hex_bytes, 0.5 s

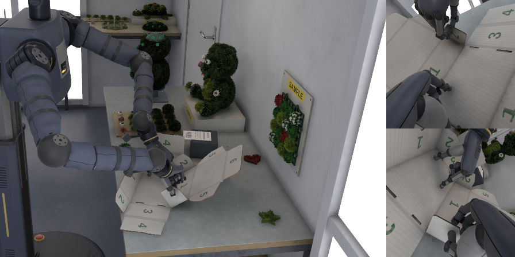R 10 978 1449, 40 92 -4, 8 0 100, 0, tips 17 41 104, 19 55 108, 7 45 63, -10 43 56, -22 42 51. L -55 1022 1609, 0 100 -1, -79 1 61, 55, tips 12 2 125, 16 -90 128, 6 -45 63, -10 -43 56, -22 -42 51. Base. Camera 1038, 3 45 89, 100 -7 0

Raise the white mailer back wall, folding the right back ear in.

9AF7F087D7F35E4800FE880080080080080080080080080080080080080080080080080080080080080097C7F98217F37FA7EA7F88008008008008008008008008007FF8007FD
